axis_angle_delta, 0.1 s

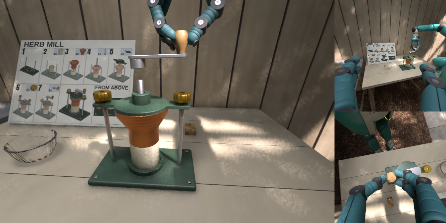R 401 -171 254, -35 27 -90, 62 79 0, 13, tips 0 -14 145, 12 16 146, -12 15 146. L 248 440 376, 68 -72 -11, -73 -69 0, 126, tips 0 75 145, 12 -74 147, -12 -74 147. Base. Head -26 23. Camera 191 -41 235, 83 -41 -39, -44 -90 0

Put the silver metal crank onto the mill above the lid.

right position: 0.0 0.0 -0.3; rotation: 0.77 -0.54 -0.34 0.2; gripper: 0.0; thumb: 0.0 2.9 -1.6; index: 0.0 -2.4 -1.1; middle: 0.0 -2.4 -1.1
left position: 0.0 0.0 0.0
base: 0.0 0.0 0.0
head: 0.1 0.0
